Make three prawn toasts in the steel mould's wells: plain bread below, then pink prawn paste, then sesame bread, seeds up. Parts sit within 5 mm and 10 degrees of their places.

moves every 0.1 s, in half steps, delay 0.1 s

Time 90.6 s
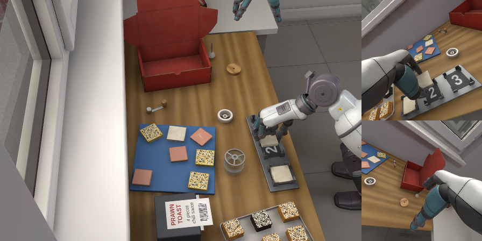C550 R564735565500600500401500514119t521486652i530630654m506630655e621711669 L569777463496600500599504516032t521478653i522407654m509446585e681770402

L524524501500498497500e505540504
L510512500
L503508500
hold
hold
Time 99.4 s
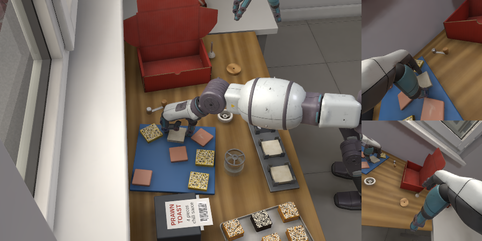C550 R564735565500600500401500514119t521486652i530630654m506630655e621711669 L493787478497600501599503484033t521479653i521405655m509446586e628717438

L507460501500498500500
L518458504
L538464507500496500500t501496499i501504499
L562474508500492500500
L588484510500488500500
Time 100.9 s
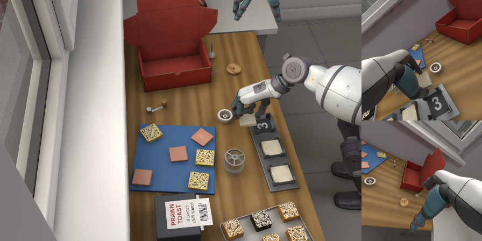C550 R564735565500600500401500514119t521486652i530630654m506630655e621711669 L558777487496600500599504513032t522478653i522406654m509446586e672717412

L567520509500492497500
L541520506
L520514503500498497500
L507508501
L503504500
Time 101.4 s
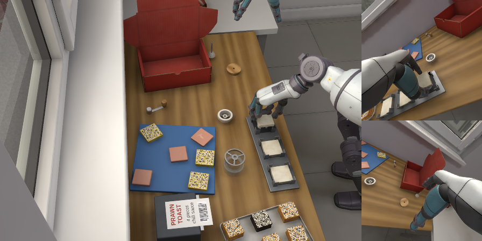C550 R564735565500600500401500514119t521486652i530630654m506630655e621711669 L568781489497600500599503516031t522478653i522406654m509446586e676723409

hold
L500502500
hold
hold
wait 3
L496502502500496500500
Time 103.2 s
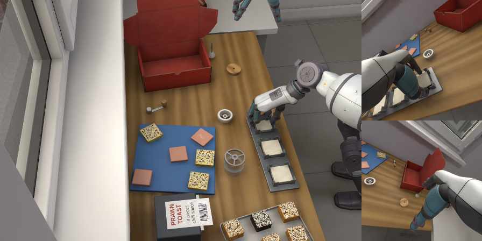C550 R564735565500600500401500514119t521486652i530630654m506630655e621711669 L567789489497600499598503519031t522478653i522406654m509446586e674723410

L500502500
L500502500
hold
Lt500498500i500502500
L500500500t500499500i500501500
Lt500501500i500499500
L500498500
Lt500501500i500499500
L500494500t500502500i500499500
L500490500t500504500i500497500
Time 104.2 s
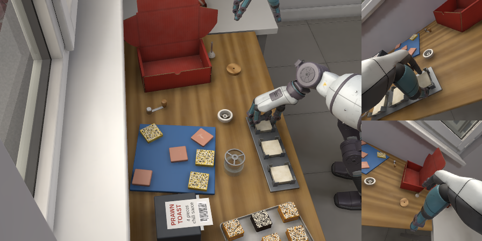C550 R564735565500600500401500514119t521486652i530630654m506630655e621711669 L568789490497600499598503519033t522479653i522405654m509446586e674723410

L500480500t500504500i500496500
L500470500t500503500m500500501
L500466500t500502500m500500504
L498468499i500499500m500500505
L494472498t500501500m500500504
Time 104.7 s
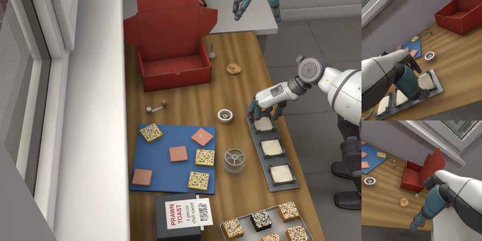C550 R564735565500600500401500514119t521486652i530630654m506630655e621711669 L568783490497600499598503519040t522483653i522401654m509446589e675721410

L485474493m500500503
L467478487i500499501
L449484478
L426490468500502500500
L411496461
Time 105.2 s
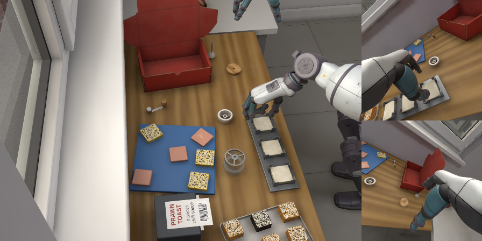C550 R564735565500600500401500514119t521486652i530630654m506630655e621711669 L560777486497600499598503519041t522484653i522399655m509446592e672715413

L404498458500502500500
L405500456
L402500457500502503500
L402500457
L403502455500502503500
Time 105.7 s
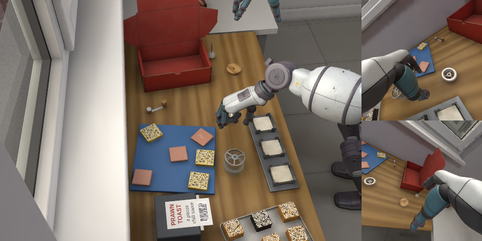C550 R564735565500600500401500514119t521486652i530630654m506630655e621711669 L535776475498600500599502517041t522484653i522399655m509446592e659710421

L404500458
L404502458499502502500
L404500458
L405504456500502503500
L408508459
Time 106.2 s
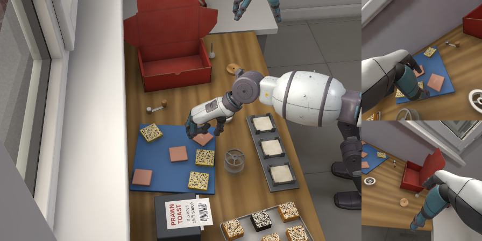C550 R564735565500600500401500514119t521486652i530630654m506630655e621711669 L510776465499600500599501515041t522484653i522399655m509446592e643709430

L426520465
L444528474
L468526483498500503500
L482516491
L494508498
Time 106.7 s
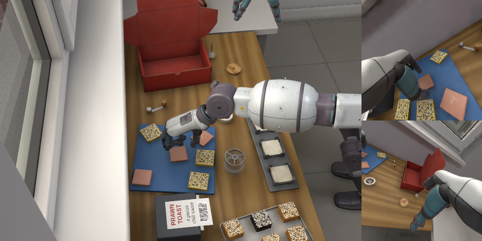C550 R563735565500600500401500514119t521486652i530630654m506630655e621711669 L495781458498600500599502514041t522484653i522399655m509446592e633713436

L498506499
hold
L500502500
hold
hold
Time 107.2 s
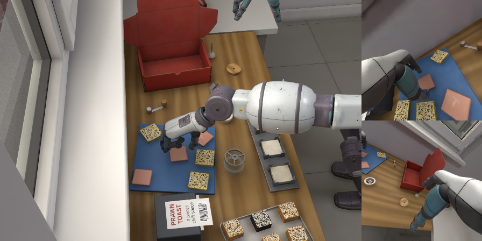C550 R564735565500600500401500514119t521486652i530630654m506630655e621711669 L495782457497600499599503514041t522484653i522399655m509446592e633713436

L501506498
L502514497
L501526496
L500528497
L500524500
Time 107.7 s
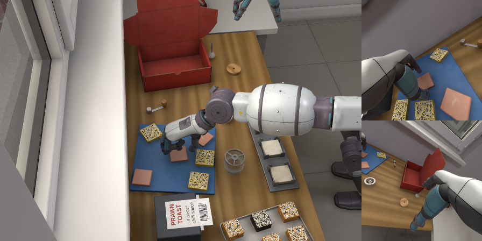C550 R564735565500600500401500514119t521486652i530630654m506630655e621711669 L495787457497600499599503514041t522484653i522399655m509446592e633715435

L500512500
L500504500
hold
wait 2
Lt500496501i500503500
L500502500t500495501i500505500
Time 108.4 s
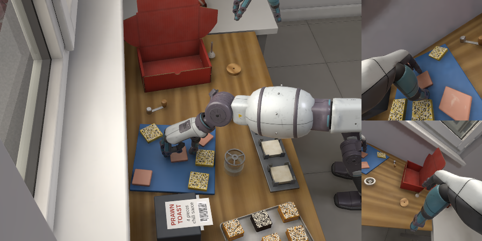C550 R564735565500600500401500514119t521486652i530630654m506630655e621711669 L495788457497600499599503514040t522483653i522400655m509446592e633715435

L501502498500498500500
Lt499496500i500505500
Lt499496500i500506500
Lt500500499i500502499
L498498499t500497499i500503499m500500498
L500494500m500500496
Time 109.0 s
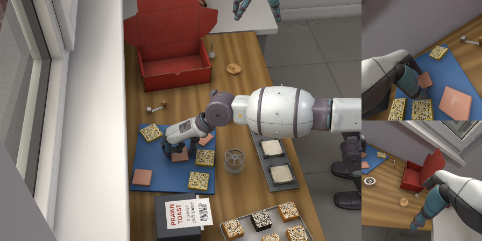C550 R564735565500600500401500514119t521486652i530630654m506630655e621711669 L495789457497600499599503515034t522480653i522405655m509446592e633715435

L499480502t500495500i500504500
L502464501t500496500m500500496
L506442499m500500497
L516428495
L537426491
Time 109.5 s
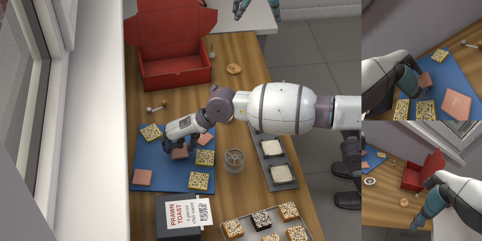C550 R564735565500600500401500514119t521486652i530630654m506630655e621711669 L496780457497600499599503515032t522479653i521406655m509446586e635712435

L561438487
L584452480
L598462475
L608474472
L611486472
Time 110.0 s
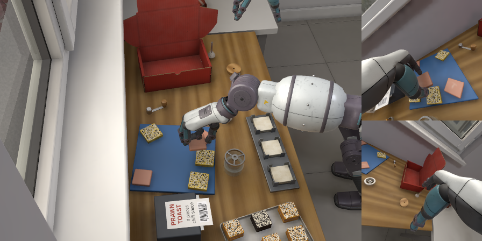C550 R564735565500600500401500514119t521486652i530630654m506630655e621711669 L515766452496600499599504515031t522478653i521407655m509446586e656712421

L612494473t500496500i500504500m500500499
L612498473500498497500
L609500474
L604502474
L594506477501500496500
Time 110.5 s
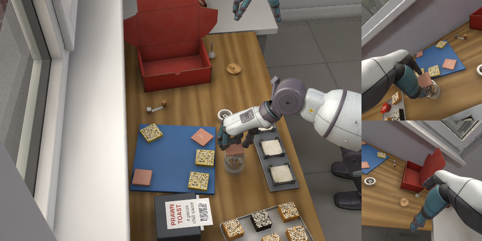C550 R564735565500600500401500514119t521486652i530630654m506630655e621711669 L543764445496600499599505516030t522478654i522407655m509446585e678735405

L584512480
L576518483e503666487
L574534484e503666500
L578552482e517650508
L574560479498498496500e527632514
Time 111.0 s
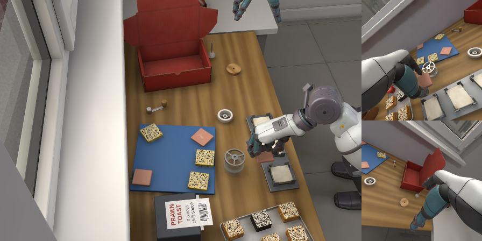C550 R563735565500600500401500514119t521486652i530630654m506630655e621711669 L564769441496600500599504516030t522477654i522408655m509446585e681779402

L568556482e526612518
L548542487
L529528492t501495499i501505499
L512514497
L503508500
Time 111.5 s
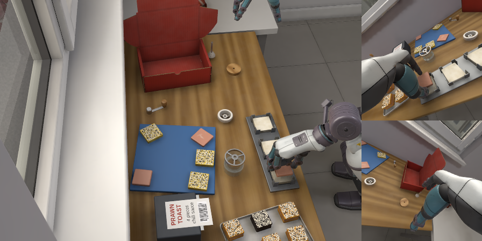C550 R564735565500600500401500514119t521486652i530630654m506630655e621711669 L577780437497600500599503517029t522477653i522408655m509446585e686798406

L500504500
hold
hold
L500502500
L498504499500496500500
L498508499500494500500
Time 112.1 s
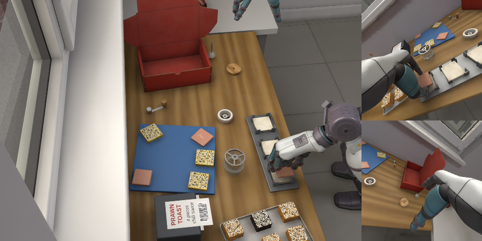C550 R564735565500600500401500514119t521486652i530630654m506630655e621711669 L577781437498600499599503517029t522476653i522409655m509446585e686798406

L498516499
L500524500500498500500
L501522498
L500514500
L500508500
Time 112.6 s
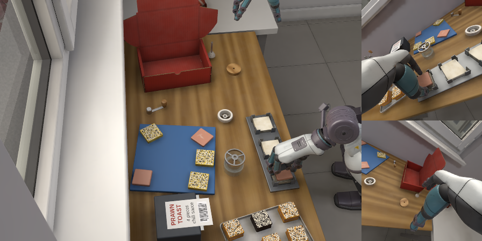C550 R564735565500600500401500514119t521486652i530630654m506630655e621711669 L577785437498600499598503520028t522476653i522409655m509446585e687801407

hold
L500500500
hold
Lt501497500i500503500
Lt500499500i500501500
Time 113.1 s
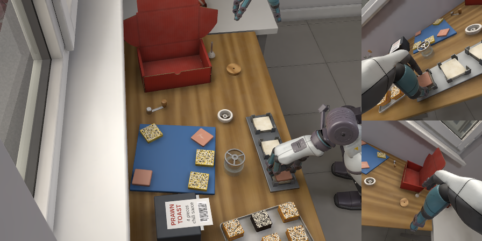C550 R564735565500600500401500514119t521486652i530630654m506630655e621711669 L576786437497600499598503520028t522476653i522409655m509446585e687801407

L500498500t500501500i500499500
hold
L500496500t500501500i500499500
L500494500t500501500i500499500
L500490500t500503500i500497500
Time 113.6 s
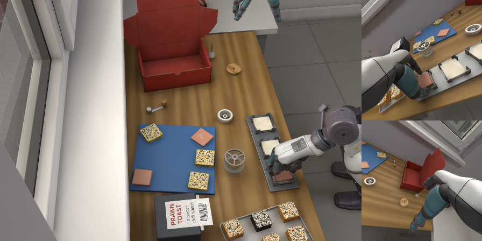C550 R564735565500600500401500514119t521486652i530630654m506630655e621711669 L576785437497600499598503520031t522478653i522407655m509446585e687801407

L500482500t500507500i500493500m500500502
L500470500m500500505
L493452499502498501500m500500506
L483440499502494501500t499502500
L463444499504488501500m500500503
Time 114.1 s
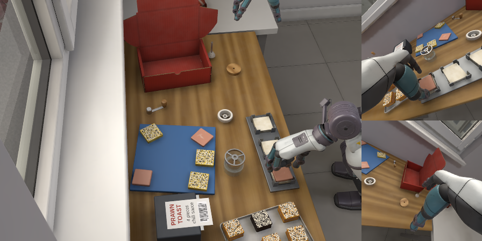C550 R564735565500600500401500514119t521486652i530630654m506630655e621711669 L575776437497600500598503522041t522485653i522400655m509446591e684792404

L441458497506480502500
L418474497510472503500
L401486497512468504500
L394494496512464507500
L394500496511464509500e475330516
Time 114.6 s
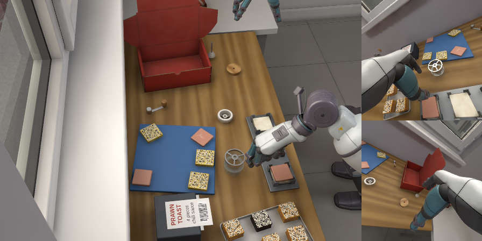C550 R564735565500600500401500514119t521486652i530630654m506630655e621711669 L554769436495600507589501545042t521485653i522400655m509446593e680756401

L391502496511462511500e458346531
L388504497511462511500e441368543
L387504496511462511500
L388504497509462512500
L387502498509462512500
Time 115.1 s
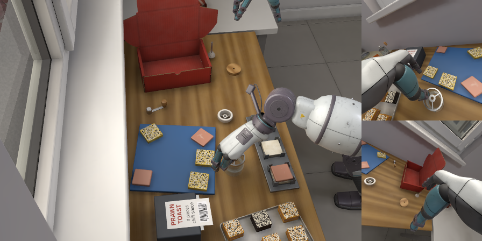C550 R564735565500600500401500514119t521486652i530630654m506630655e621711669 L526769435484598513569502572042t521485653i522400655m509446593e664721414

L389504500507462513500
L387504498507462513500
L387504498506462515500
L387504498506460515500
L389506500503460515500
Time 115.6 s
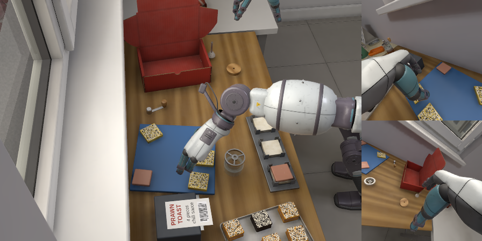C550 R564735565500600500401500514119t521486652i530630654m506630655e621711669 L496769435470595512541502591042t521485653i522400655m509446593e638710434

L389512500503462515500
L392520499502464514500
L410542498501468511500
L432564500500474510500
L457566497499484507500
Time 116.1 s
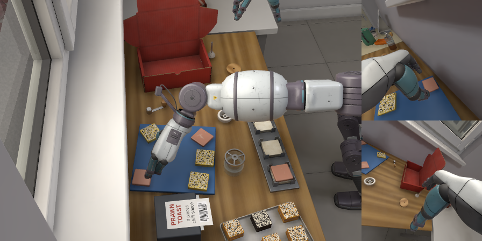C550 R563735565500600500401500514119t521486652i530630654m506630655e621711669 L472776435459591504513502599042t521485653i522400655m509446593e613717456

L477548497498492506500
L492526497499496504500
L500512500
L500506500
hold
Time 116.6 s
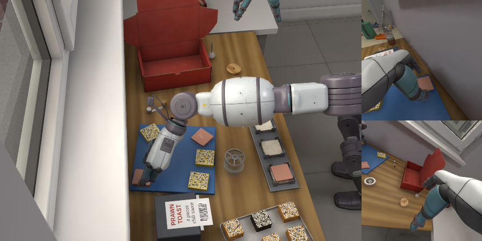C550 R564735565500600500401500514119t521486652i530630654m506630655e621711669 L468783434456590502509502600042t521485653i522400655m509446593e610721458

hold
hold
L500506500
L497514500
L497524500
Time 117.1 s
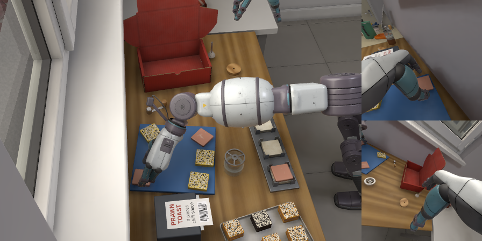C550 R564735565500600500401500514119t521486652i530630654m506630655e621711669 L468784435456590502509502600042t521485653i522400655m509446593e609722459

L497530500
L500526500
L501518498
L501510498
Lt499499500
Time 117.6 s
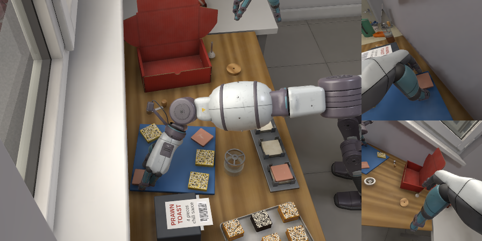C550 R564735565500600500401500514119t521486652i530630654m506630655e621711669 L468788435456590502509502600042t523485653i522400655m509446593e609723458

hold
Lt498499500
Lt498498500i499502500
L498504499t498495500i499505500
L500502500i500505500
Lt499495500i501505500
Lt499496500i501505500
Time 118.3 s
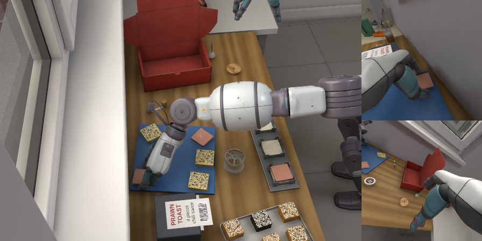C550 R564735565500600500401500514119t521486652i530630654m506630655e621711669 L468788435456590503510502600037t522483653i521405655m509446593e609723458

Lt499496500i501505500
Lt499499500i500501500
Lt499497499i500503499m500500498
L498502499m500500496
L498500499t499495500i500504500
L498494499i500503500m500500496
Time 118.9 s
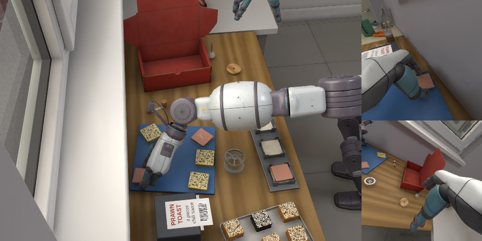C550 R564735565500600500401500514119t521486652i530630654m506630655e621711669 L468788435456590502509502600034t522482653i522408654m509446590e609723458

L500480500m500500497
L502466501t500495500i501504500m500500497
L508448503500502500500
L516436505500506500500
L537432508500514500500
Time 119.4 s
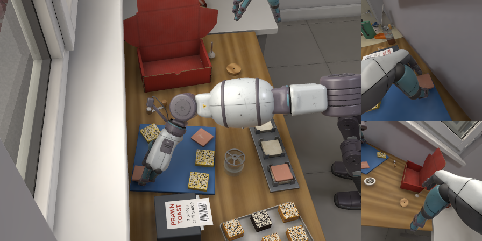C550 R563735565500600500401500514119t521486652i530630654m506630655e621711669 L469781435456590503510502599032t522480654i522408655m509446586e611719457

L560436511500522500500
L585446515500528500500
L601456520501534498500
L610470525501540498500
L612478526501542498500
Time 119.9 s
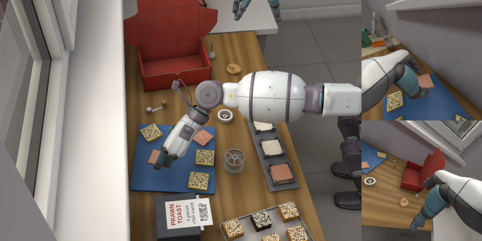C550 R564735565500600500401500514119t521486652i530630654m506630655e621711669 L488767439458590512533503595031t522479654i522409655m509446585e636709436

L612486526501540498500
L610490528501540498500t501495499i500505499
L610496528501542498500
L612498526501542498500
L612500526501542498500
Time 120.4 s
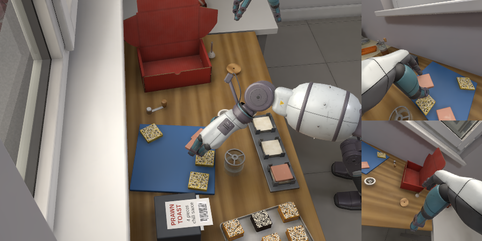C550 R564735565500600500401500514119t521486652i530630654m506630655e621711669 L516764447464590525564504577030t522479653i522410655m509446585e665723413

L612502526502542497500
L610502528502542497500
L610504528502540497500
L610510528501540498500
L608520528501540498500
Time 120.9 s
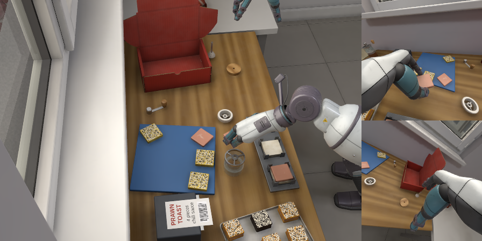C550 R564735565500600500401500514119t521486652i530630654m506630655e621711669 L545764455475590536586503551030t522478653i522410655m509446585e681762401

L599544526501538498500e525664510
L588564523501534496500e526646518
L575568518501528496500e528622522
L557556514500524497500
L538540510500516497500
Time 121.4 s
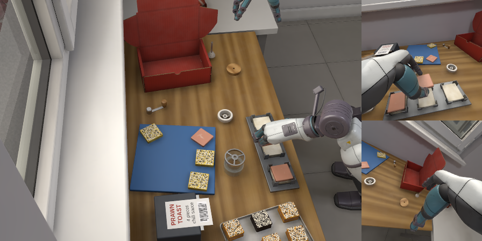C550 R564735565500600500401500514119t521486652i530630654m506630655e621711669 L568776461486590542597504524029t522478653i522410655m509446585e687798406

L522526504500508497500
L509512502501504498500
L503506500
hold
hold
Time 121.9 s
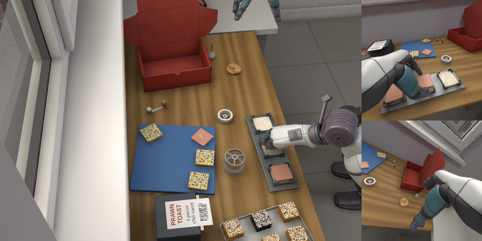C550 R564735565500600500401500514119t521486652i530630654m506630655e621711669 L573781462489590543598503518029t522478653i522410655m509446585e689803407

hold
L498504499
L495508496500498500500
L497518498
L498524499
L500524500
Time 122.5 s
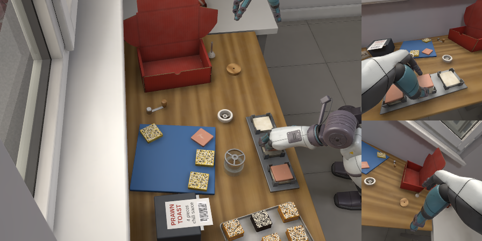C550 R564735565500600500401500514119t521486652i530630654m506630655e621711669 L572783461489590543598503519029t522478653i522410655m509446585e690805408

L500516500
L500508500
hold
hold
L500498500t501497500i500503500
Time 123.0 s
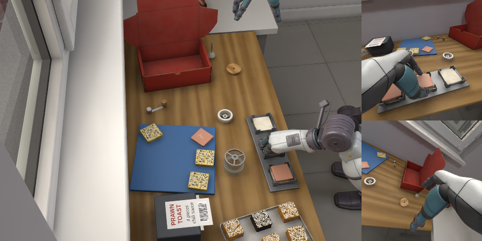C550 R564735565500600500401500514119t521486652i530630654m506630655e621711669 L572786461489590543598503519029t522478653i522410655m509446585e690807408

Lt500499500i500501500
L500498500t500501500i500499500
L500498500
L500494500t500501500i500499500
L500490500t500501500i500499500
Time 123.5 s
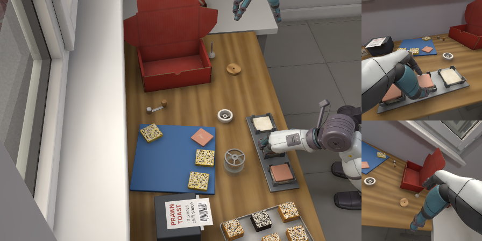C550 R564735565500600500401500514119t521486652i530630654m506630655e621711669 L572786461489590543598503519031t523479653i522409655m509446585e690806408

L500480500t500503500i500495500m500500502
L500472500t499507500i499492500m500500504
L496470502498498499500t499506500i499492500m500500505
L488474503497494498500t499503500m500500505
L471478508494490498500i500498500
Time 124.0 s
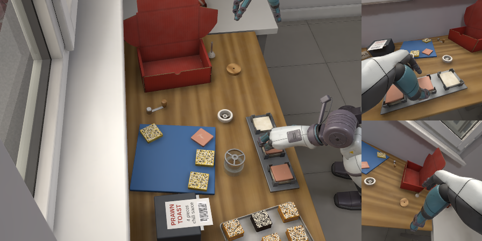C550 R564735565500600500401500514119t521486652i530630654m506630655e621711669 L572780462489590542598502520042t522485653i521400655m509446590e688799406

L456484514491486498500t500499500
L444488517487480497500e473396479
L438494518485478496500e468370483
L438496518485478496500e475340486
L442498516487478497500e478326498
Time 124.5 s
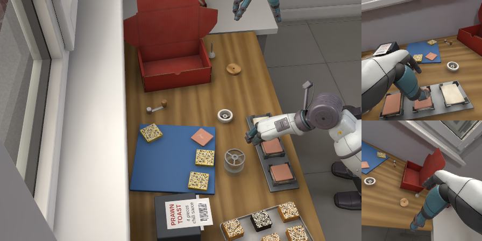C550 R564735565500600500401500514119t521486652i530630654m506630655e621712669 L559777465487594531594502534041t522485653i521399655m509446592e681769401

L445498515490480497500e472328513
L443500514490480497500e458344528
L436502516486478495500e440356542
L431502520486478495500
L424502522486476492500
